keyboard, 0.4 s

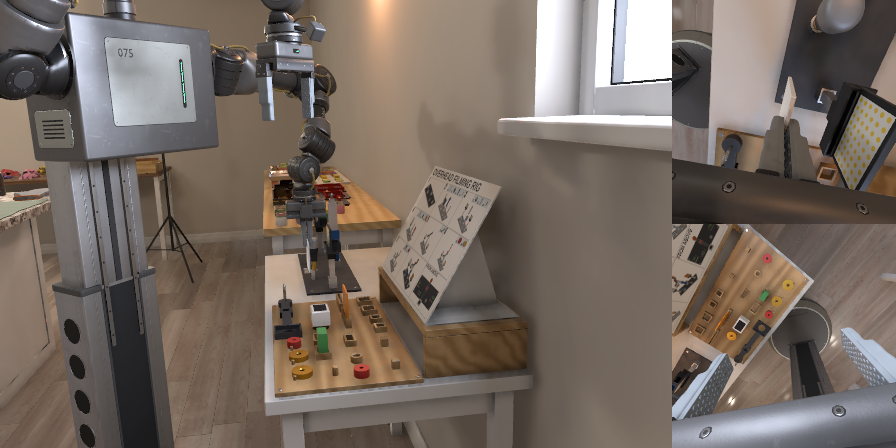R -86 3 1048, 0 100 0, -54 0 -84, 110. L -98 369 1566, 0 100 0, 99 0 12, 3. Base. Camera 512, -1 20 98, 100 4 0

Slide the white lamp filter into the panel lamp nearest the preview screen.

L> a22 r26 w86 x3
